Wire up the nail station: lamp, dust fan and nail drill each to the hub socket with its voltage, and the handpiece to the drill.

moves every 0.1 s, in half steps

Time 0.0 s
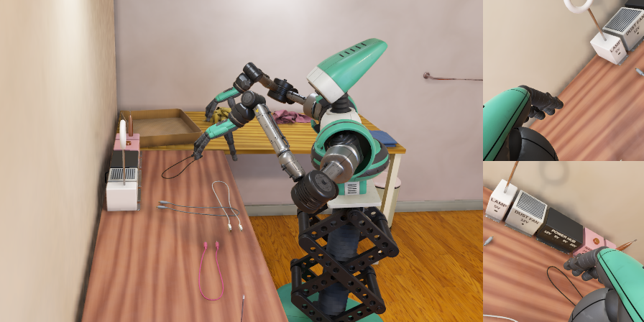C523 R488646705500600499400500509096t515488623i521606624m504606625r487607622l472604602e549630774 L485645605500600501600500491096t515512623i521394624m504394625r488393622l472396602e555643547

hold
B502500505
B506500517
B512500533
L496502498 B517501548
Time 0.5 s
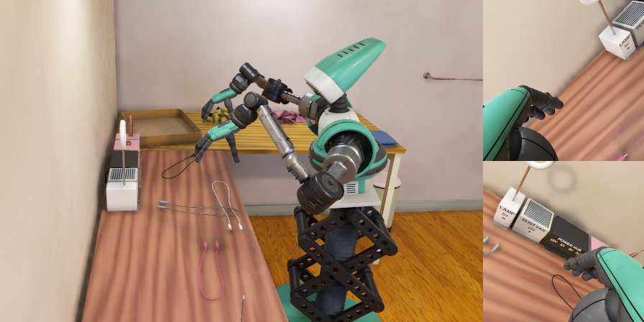C523 R483645698499600499400499502096t515488623i521606624m504606625r487607622l472604602e542630772 L487644597500600501600500497096t515512623i521394624m504394625r488393622l472396602e558643544

B521501560
B524501569
B525501572
B525502571
B523501565
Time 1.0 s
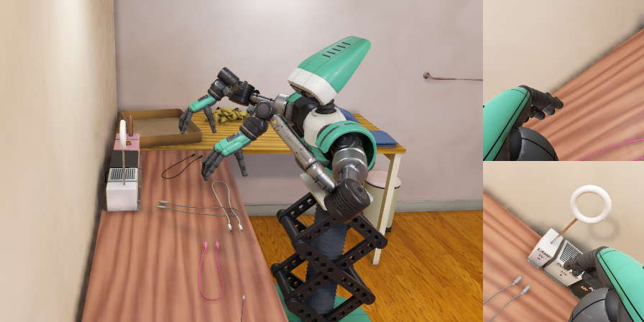C523 R465646665500600499403500478096t515488623i521606624m504606625r487607622l472604602e506630752 L494645568500600501598500522096t515512623i521394624m504394625r488393622l472396602e576643535

B519501555
B514500542
B509500526
R505496503
hold
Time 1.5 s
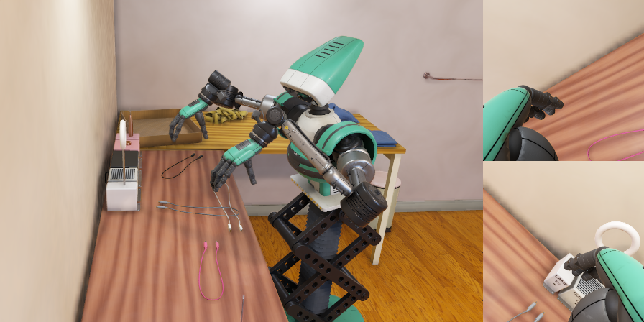C523 R461646650500600500405500467096t515488623i521606624m504606625r487607622l472604602e489630738 L499645557500600501595500532096t515512623i521394624m504394625r488393622l472396602e587643533

hold
hold
hold
hold
Rm500497500
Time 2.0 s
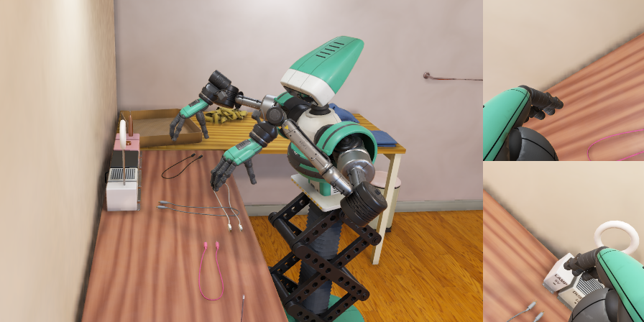C523 R461646650500600499405500467096t515488623i521606624m504606625r487607622l472604602e489630738 L499645557500600501595500532096t515512623i521394624m504394625r488393622l472396602e587643533

Ri498500500m500480498r500487501l500497502
Ri496500500m500453483r500460494l502476507
Ri495500500m502444459r502439468l506444494
Rm502460454r503449451l507439465
Ri498500500m502484467r502475452l504461454
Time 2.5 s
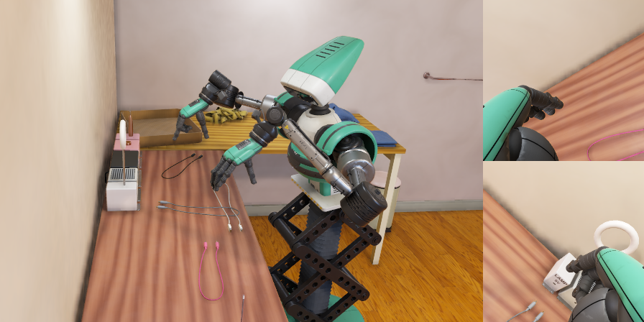C523 R461646650500600499405500468073t515488623i516605624m506547589r489545593l477549597e489630738 L499645557500600501595500532096t515512623i521394624m504394625r488393622l472396602e587643533

Rr501495473l502490464
Rm500499496l500500488
Rt500501500i500499500l501501494
R506506498500494500500t500506501i500493501m500500499
R515516493499486498500t500512501i500489501
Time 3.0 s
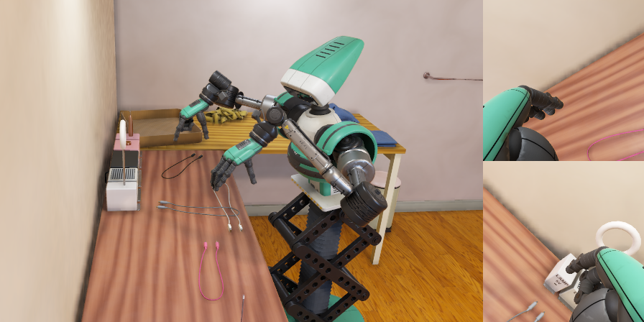C523 R461646650500600499406500466068t515490623i516602624m506543575r490540566l479539560e489630739 L499645557500600501595500532096t515512623i521394624m504394625r488393622l472396602e587643533

R527532486497478500500t500514501i499486498
R538548480496470498500t500513496i500486492
R549562474496466498500t500512489i500486484
R555568472496464498500t500512483i501489485
R555570472496464498500t500509486i501490491
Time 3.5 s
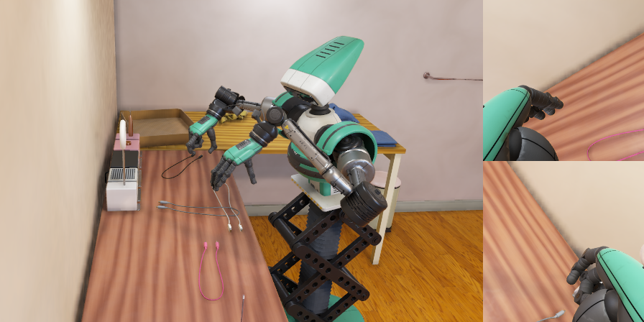C523 R473661644502600497420499440033t516513612i516578609m506544574r490540566l479539559e490638742 L499645557500600501595500532096t515512623i521394624m504394625r488393622l472396602e587643533

R555570472496464495500t501511492i501490497
R556570471496464495500t501511497i501489500e505528506
R555572472498464497500t501510499i501488500
R552572472498464497500t501509500i501489500
R553572471496464495500t501506500i501494500
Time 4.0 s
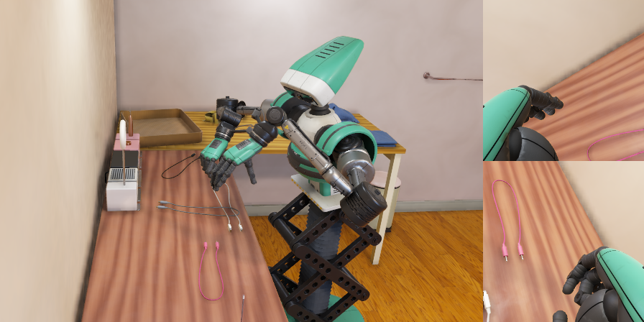C523 R487680636506600496444500417010t517528607i518561608m506543574r490540566l479539559e491646743 L499645557500600501595500532096t515512623i521394624m504394625r488393622l472396602e586643533

R552572472496464495500t501505500i501496500
R553574474498464497500t500506500
R549576474498464497500t500500498i501494497m500500499r500500499
R547578476498464497500t500496500i500499500m500501500r500501500
R543574477499464496500t500502500m500500501r500500501e501528482
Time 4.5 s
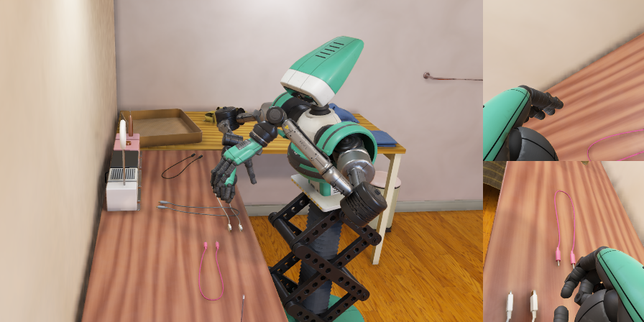C523 R500700629511599497474500404006t518530606i519557607m506544574r490540566l479539559e492656740 L499645557500600501595500532096t515512623i521394624m504394625r488393622l472396602e586643533

R536570482499464496500t501508497i501494497m500500499r500500499e501522482
R526560485499468496500t500499500i500501500m500499500r500499500
R518552491499470496500t500501500
R509536495498476497500m500500501r500500501
R502522499499486498500i499502501
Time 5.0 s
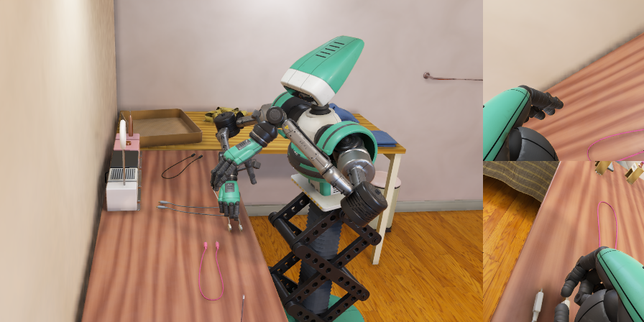C523 R505713626514599499500499400001t518535606i519558608m506543574r490540566l479539559e492661735 L499645557500600501595500532096t515512623i521394624m504394625r488393622l472396602e587643533

R500510500499494498500
hold
R500500500500500500500
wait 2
R501502502
R501508504
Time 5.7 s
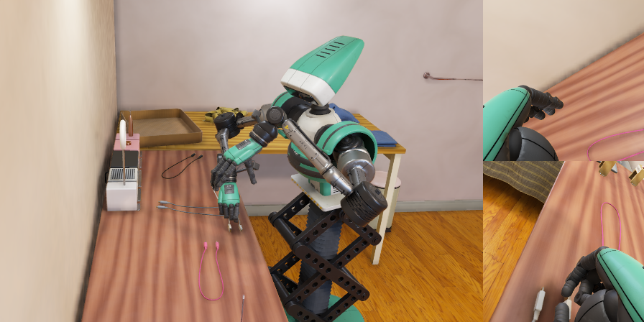C523 R505714626515599500501499400001t518535606i518559608m506543574r490540566l479539559e492662735 L499645557500600501595500532096t515512623i521394624m504394625r488393622l472396602e587643533

R501518507
R500526510
R499528508
R498530507
R500524503
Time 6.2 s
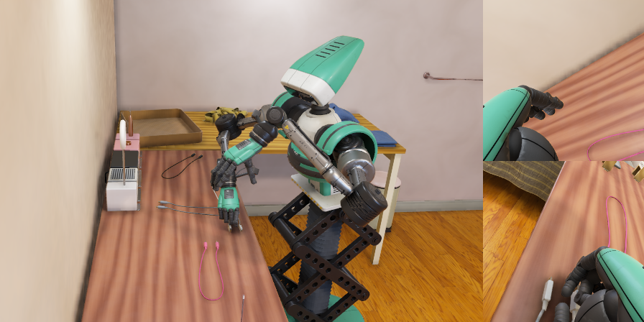C523 R505721628515599500501499400001t518535606i518559608m506543574r490540566l479539559e494664737 L499645557500600501595500532096t515512623i521394624m504394625r488393622l472396602e587643533

R500516503
R497506500500498500500
R490502497
R481500495
R472500494
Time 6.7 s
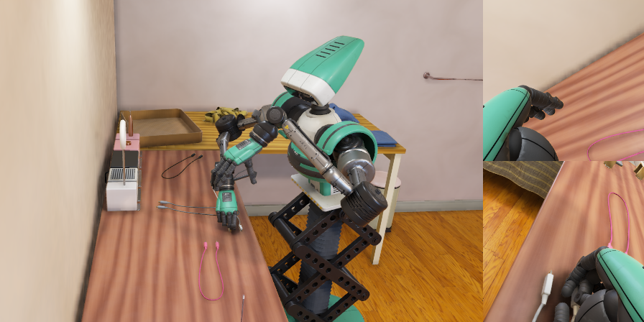C523 R504723628515599500502500400001t518535606i518559608m506543574r490540566l479539559e494665736 L499645557500600501595500532096t515512623i521394624m504394625r488393622l472396602e587643533

R468498492
R467498493
R472498494
R482500496t500499500i500501500
R492498499t500493502i499508500
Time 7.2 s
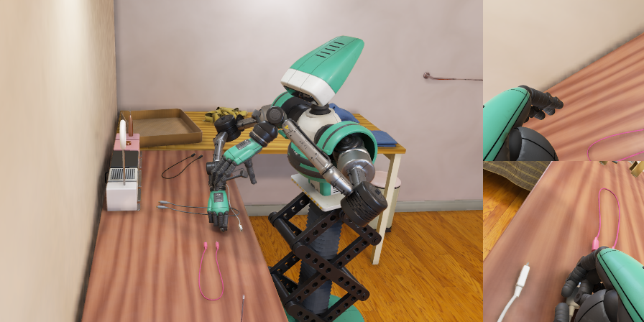C523 R496723626515599500502499400001t518535606i518559608m506543574r490540566l479539559e493665734 L499645557500600501595500532096t515512623i521394624m504394625r488393622l472396602e587643533

R497496500t499490502i498512500
R500494500i498513499
R500490500t500496499i500504499
R501488502500506500500i500499500e495490504
R501488502500516500500
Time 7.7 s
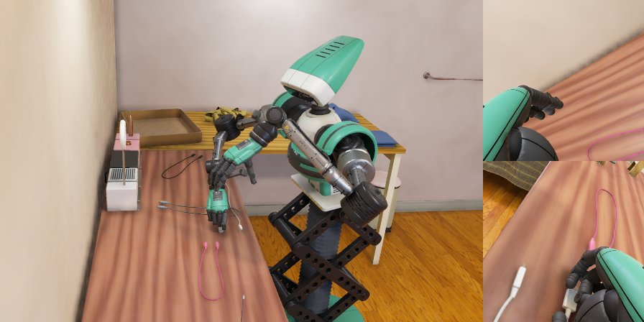C523 R496721626515599500501499400017t517525607i517570607m506543574r490540566l479539559e493663734 L499645557500600501595500532096t515512623i521394624m504394625r488393622l472396602e587643533

R501490502500526500500
R500488500500534500500
R501488502500538500500
R501488502500538500500
R500490503499540498500
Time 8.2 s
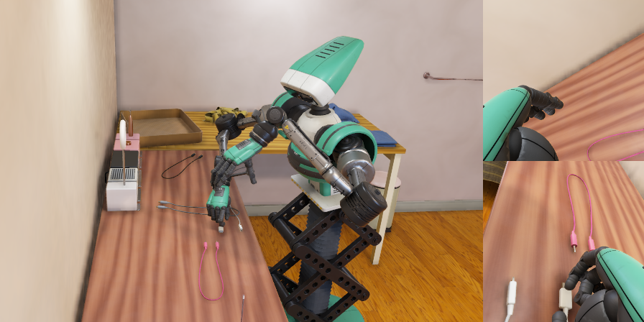C523 R496718626514599495472500404016t517525607i517569608m506543574r490540566l479539559e494664737 L499645557500600501595500532096t515512623i521394624m504394625r488393622l472396602e586643533

R498490501499540498500
R498488501500540500500
R501488502500538500500
R500490503500538500500
R498490501498540501500
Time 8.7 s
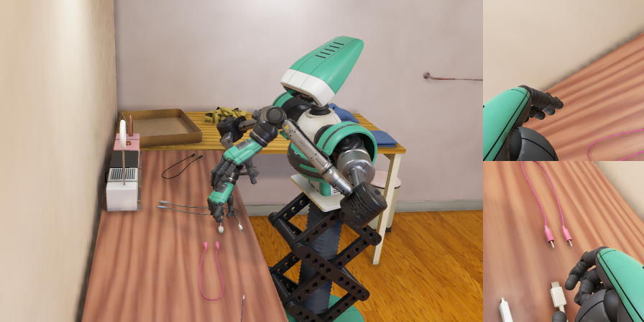C523 R495715627512599490440499420016t517525607i517569608m506543574r490540566l479539559e496668737 L499645557500600501595500532096t515512623i521394624m504394625r488393622l472396602e586643533

R497490502498540501500
R496490501500540500500e500512484
R497494502500538500500e500510480
R492496503500538500500
R492498503500540500500
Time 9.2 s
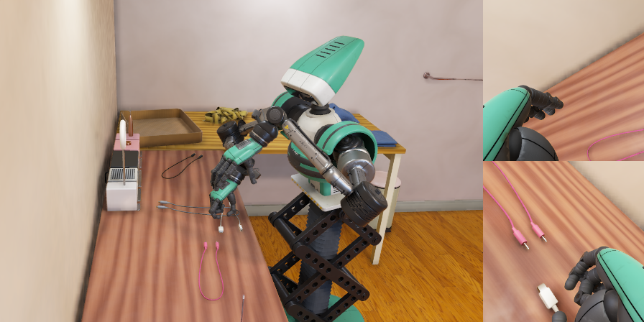C523 R494713627508599485416498446016t517525607i517569608m506543574r490540566l479539559e497672733 L499645557500600501595500532096t515512623i521394624m504394625r488393622l472396602e587643533

R492498503498540501500
R494500502498536501500
R496500501500532500500
R498500501500526500500
R498500501500518500500
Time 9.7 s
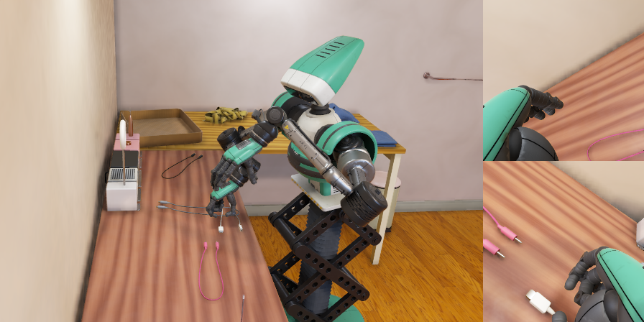C523 R492713628503598482403498475016t517525607i517569608m506543574r490540566l479539559e498677727 L499645557500600501595500532096t515512623i521394624m504394625r488393622l472396602e587643533

hold
hold
R502506496501502502500
R501512492500506500500
R503520488500508500500e501508482
